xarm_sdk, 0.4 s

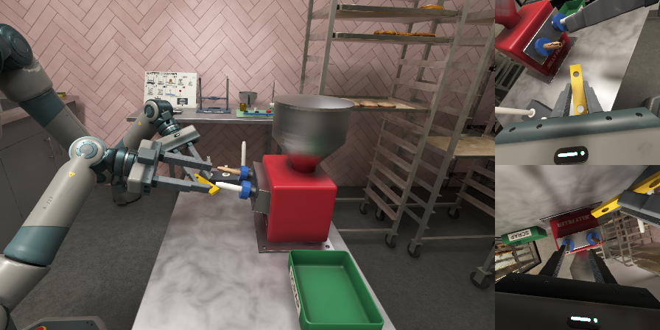R 607 50 148, 97 9 -24, 2 91 41, 59. L 584 176 76, 55 -48 -68, -80 -55 -25, 29. Base. Camera 662 -536 440, 7 91 -40, 100 -6 4
right.set_servo_cartesian([607.4, 50.2, 148.3, 120.5, 61.6, 122.8])
right.set_gripper_position(391)
left.set_servo_cartesian([584.1, 176.4, 76.2, -159.8, -43.1, -69.8])
left.set_gripper_position(190)
base.move(0.0, 0.0, 0.0)

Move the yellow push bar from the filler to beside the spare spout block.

right.set_servo_cartesian([614.2, 115.1, 147.8, 120.7, 61.7, 117.5])
left.set_servo_cartesian([579.6, 202.0, 35.5, -180.0, -40.2, -49.2])
left.set_gripper_position(0)
base.move(0.0, -0.1, 0.0)
